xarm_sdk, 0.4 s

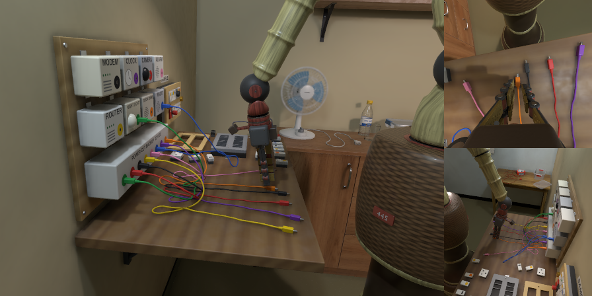R 395 -264 43, -22 3 -97, 57 81 -10, 18. Base. Camera 859 451 405, -38 -87 -31, -92 38 4
arm.set_servo_cartesian([395.5, -264.3, 43.0, -174.0, -11.5, 143.6])
arm.set_gripper_position(114)
base.move(0.0, 0.0, 0.0)

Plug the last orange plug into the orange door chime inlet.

arm.set_servo_cartesian([394.6, -265.5, 21.5, -174.0, -11.4, 143.6])
base.move(0.1, -0.1, 0.0)
